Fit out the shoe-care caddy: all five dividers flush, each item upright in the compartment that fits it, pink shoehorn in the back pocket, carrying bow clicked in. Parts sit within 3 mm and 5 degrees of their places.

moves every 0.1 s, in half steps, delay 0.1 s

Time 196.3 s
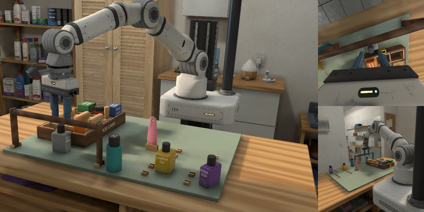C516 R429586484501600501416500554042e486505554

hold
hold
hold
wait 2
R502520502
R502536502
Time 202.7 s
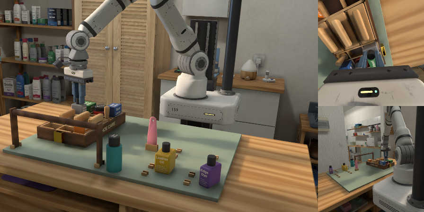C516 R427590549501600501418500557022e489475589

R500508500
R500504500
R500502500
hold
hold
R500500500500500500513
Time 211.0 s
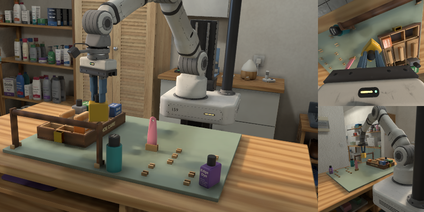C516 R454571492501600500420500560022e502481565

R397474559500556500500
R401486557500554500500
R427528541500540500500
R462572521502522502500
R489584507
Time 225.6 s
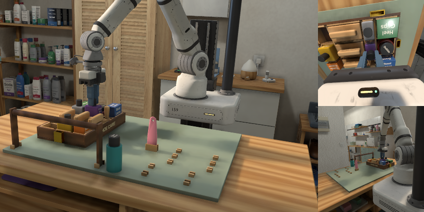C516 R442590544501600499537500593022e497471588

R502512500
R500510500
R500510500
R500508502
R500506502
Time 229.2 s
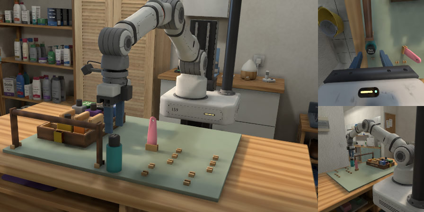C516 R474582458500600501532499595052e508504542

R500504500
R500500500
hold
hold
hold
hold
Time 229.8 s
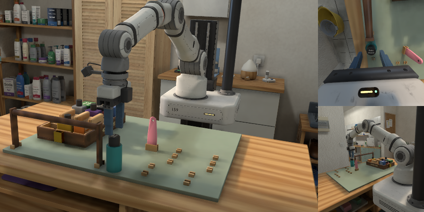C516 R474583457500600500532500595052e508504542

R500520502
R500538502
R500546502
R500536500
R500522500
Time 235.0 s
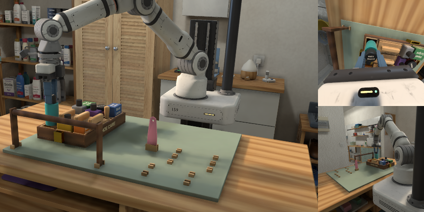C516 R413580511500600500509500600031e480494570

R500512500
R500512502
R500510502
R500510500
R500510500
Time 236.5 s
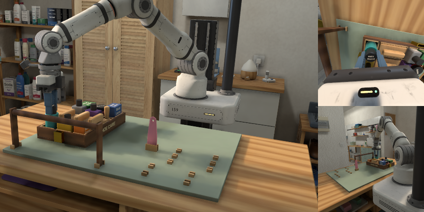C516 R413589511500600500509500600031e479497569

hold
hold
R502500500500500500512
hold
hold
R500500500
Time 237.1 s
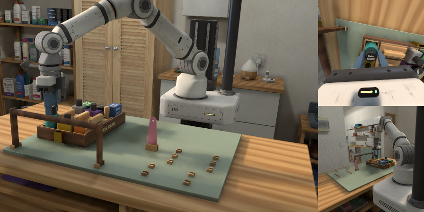C516 R413590511500600500509500600042e479497568

hold
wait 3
R500474500
R502446500
R514418497
R534412495500504500500
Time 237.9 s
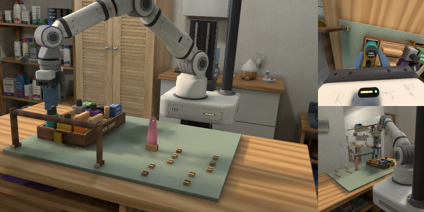C516 R413583511500600500509500600043e480495569

R571436486500506500500
R605472479500508500482
R624498475500510500500
R626502473500512500500
R624504475500512498500
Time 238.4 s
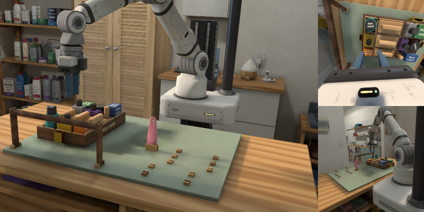C516 R435573507500600500516500599035e493482572

R624506475502510498500
R624510475502510498500
R626510473500510500500
R626512475500510500500
R624514475500510498500
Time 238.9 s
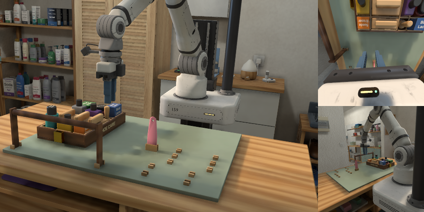C516 R467575500499600500525500597025e509474571

R622516473500510498500
R618518473500510498500
R599518479500508498500
R571516488500506498500
R539514492
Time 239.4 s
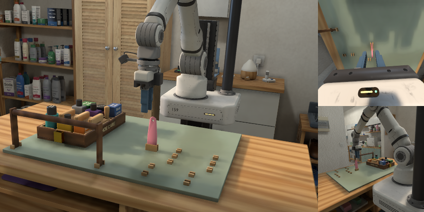C516 R495579495500600501533499594025e521471569

R520510496500502500500
R508506497
R502502500
R500500500
hold
hold
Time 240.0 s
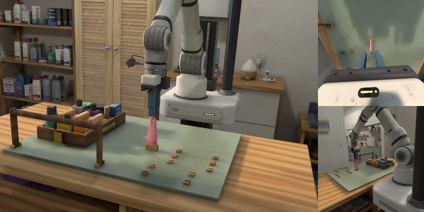C516 R499581494500600501534499594025e523472568

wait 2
R500522500
R500542500500502500500
R500550500
R500538500
R500522502
R500512502
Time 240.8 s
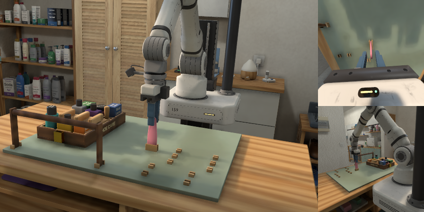C516 R499590494500600501535499594025e522474564

R500506500
hold
hold
R500498500498500500475
hold
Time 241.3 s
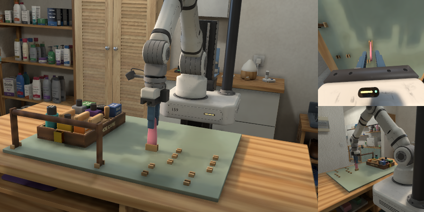C516 R499591494500600501535499594025e522475564

hold
hold
hold
hold
hold
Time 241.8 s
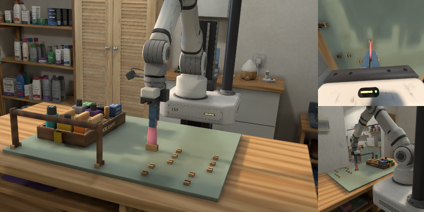C516 R499591494500600500535500594004e522475564

hold
R500484500
R500466500
R496440504500498500500
R485426513500492500500
R455430538500474500500
R423446563500458500500
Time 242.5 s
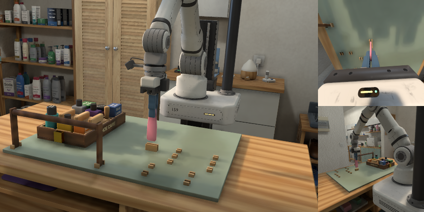C516 R498581495500600500533500594004e523471569

R403460581500448500500
R399464585500444500500
R401468585502442502500
R401472585502442502500
R399474583502442502500
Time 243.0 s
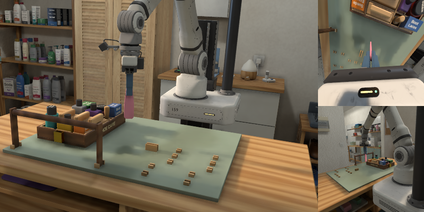C516 R476570513501600499490501599004e517465583

R399476585502442500500
R397478585502442502500
R397480585500442502500
R397484585500442502500
R397488585500442502500
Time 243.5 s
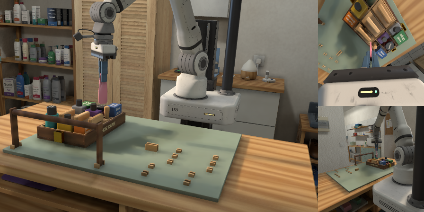C516 R450564534501600500443501582004e510464593

R397494585502442502500
R399504585502444502500
R408532576502448500500
R423556563502458500500
R455570536500474502500
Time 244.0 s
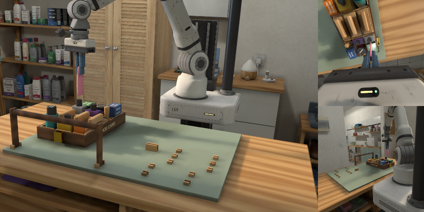C516 R425564555501600500411501545004e499467598

R483566514
R500546500500498502500
R500526498
R500512498
hold
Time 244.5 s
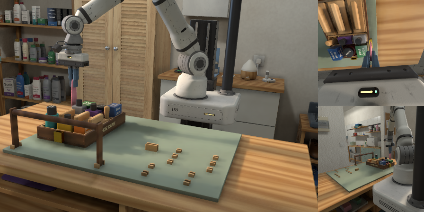C516 R419578560500600500406500535004e491471597

hold
hold
R500500500
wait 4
R500502500
R500504500
R500508502
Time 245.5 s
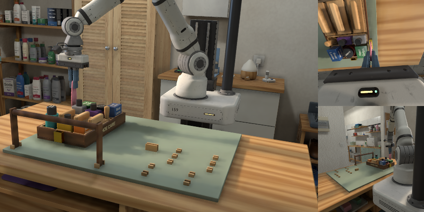C516 R420579560500600500406500535004e491472596

R500510502
R500512500
R500512500
R500512500
R500510500
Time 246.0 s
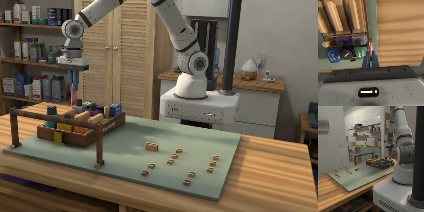C516 R420581560500600500406500535004e490472596

R500512500
R500512500
R500512500
R500510500
R502512500
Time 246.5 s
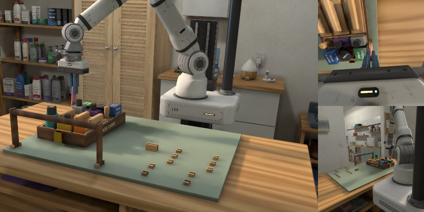C516 R420584560500600500406500535004e488473595

R502512500
R500512500
R500512500
R500510500
R500508500
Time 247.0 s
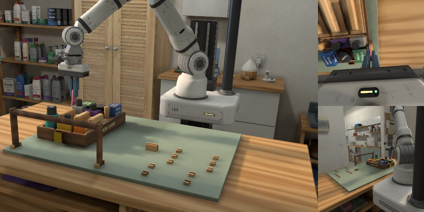C516 R420588560500600500406500535004e487474595

hold
R500502502
hold
hold
hold
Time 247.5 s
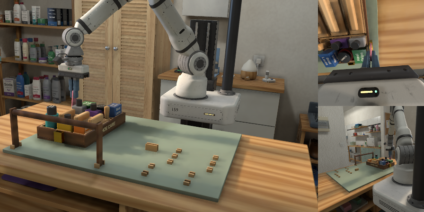C516 R420588560500600500406500535004e487475595

R500502500500502500513
hold
hold
hold
hold
R500498500
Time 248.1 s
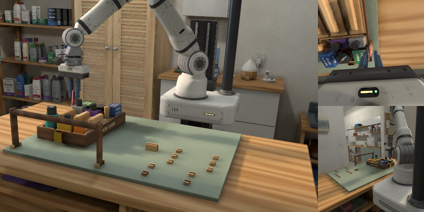C516 R420589560500600500407500536017e487475595

hold
hold
R500496500
R500476500
R500450500
R500416500
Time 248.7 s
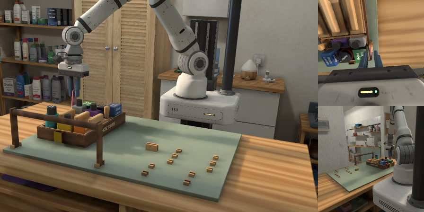C516 R420586560500600500407500536017e488474595

R501398494500504500500
R504420455500524500500
R508460415500544500521
R508492389502556498500
R508500387500558498500
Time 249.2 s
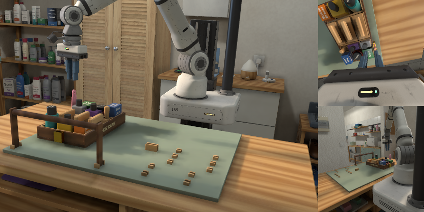C516 R421568549500600500415500553024e494470595

R510502389500558500500
R510504389500558500500
R510506387500560500500
R508508389498560500500
R508508389498558500500
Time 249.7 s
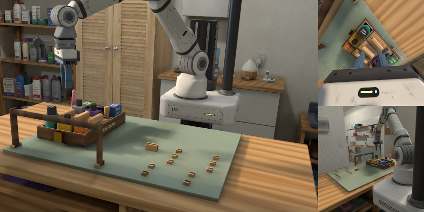C516 R423569520500600501453499588038e490479579

R510510389498558500500
R508512389500558500500
R508512389500558500500
R508514389498558500500
R508516393498558500500
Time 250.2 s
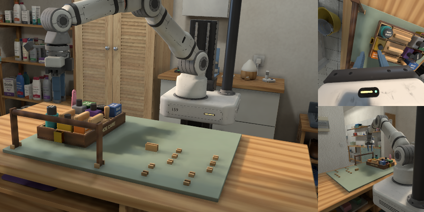C516 R425572492501600501502499600038e486495562

R508516411498548500500
R506516435500534500500
R503512462498520500500
R500510480498510500500
hold
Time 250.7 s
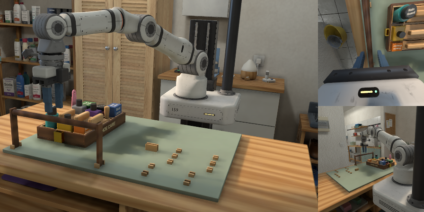C516 R427576475501600501534499594038e483517549

R500502498
R500500500500500500500
hold
hold
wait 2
R500522502
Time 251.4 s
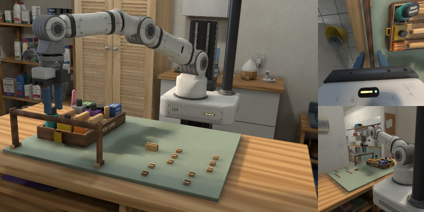C516 R427577474501600500535499594038e483519548

R500544502
R500548500
R500536498
R500522500
R500512500
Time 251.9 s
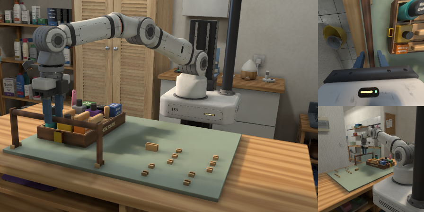C516 R427585474501600501535499594038e483519548

hold
hold
R500500502500500500471
hold
hold
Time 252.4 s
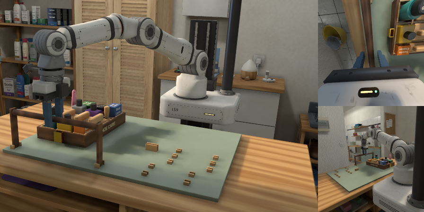C516 R427586474501600501535499594035e483519548

hold
hold
hold
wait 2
R500486500
R500470504500498500500
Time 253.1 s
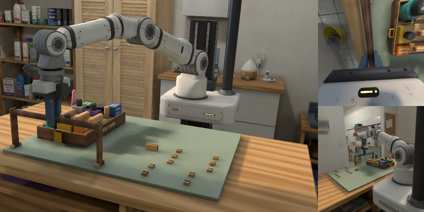C516 R427586474501600501535499594017e483519548

R502452518500488500500
R505444534500474500500
R509440553500460500500
R514446567500450500500
R515450575500444500500
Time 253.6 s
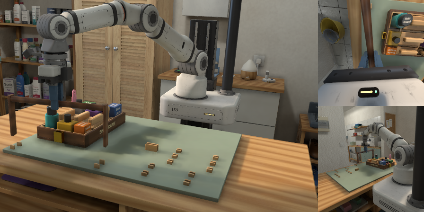C516 R428575482501600501514499599017e485508553

R513454577500442500500
R513460575502442500500
R513464575502442500500
R513468575502442500500
R511470575500442500500
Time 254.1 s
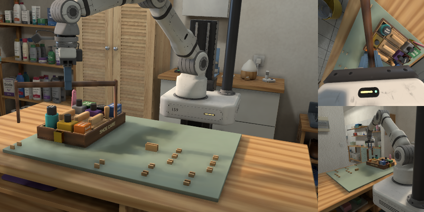C516 R431564501500600501464499593017e491487567

R513476575500442500500
R513480575500442500500
R513490575502442500500
R513500575502442500500
R513524573502444498500
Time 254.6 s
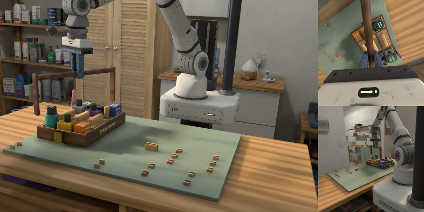C516 R434560520500600500423500563017e498474580

R510544569500448498500
R506556548500462500500
R504554526500480500500
R503540508
R500524502
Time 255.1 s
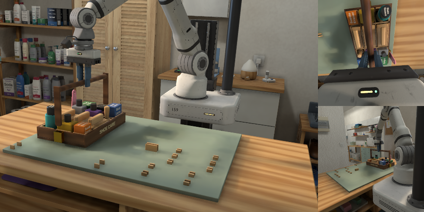C516 R436571532501600500406501535017e500470587

R500508500
hold
hold
R500500500
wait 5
R500500500
R500504500500498502500
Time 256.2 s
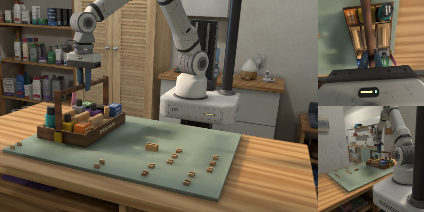C516 R436573532501600500406501535017e499471586

R500508500
R500510500
R500512500
R500512502
R500512502
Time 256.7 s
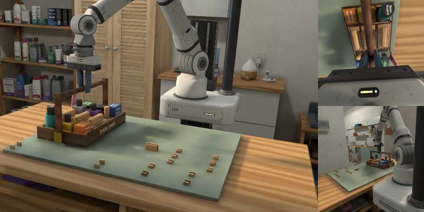C516 R436576532500600500406500534017e498471585

R500510500
R500510500
R500510500
R500512500
R500512500
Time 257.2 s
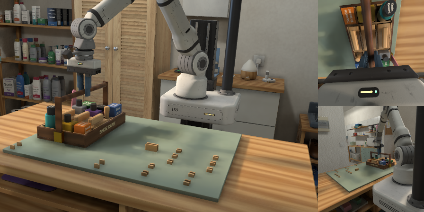C516 R436579532500600500406500534017e497472585

R500512500
R500510500
R500510500
R500510500
R500508500
